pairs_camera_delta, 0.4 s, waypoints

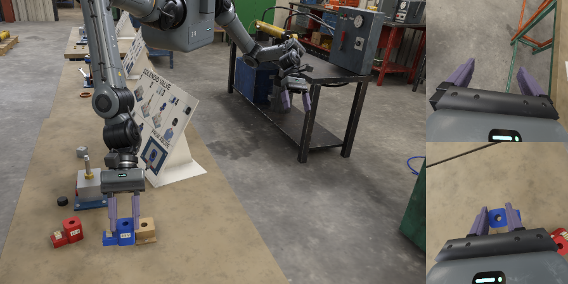R -195 184 762, 9 97 -24, -98 5 -19, 38. L 341 -141 1393, 9 96 -27, -90 -4 -44, 94. Base. Camera 619, 5 -89 -45

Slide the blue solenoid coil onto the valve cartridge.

R: position x=-59 y=-111 z=+49 rotation rx=+0.1 ry=-2.4 rz=-1.2 grip=-38 | L: position x=+0 y=+0 z=+0 | base forward=+0 left=+0 turn_left=+0.0
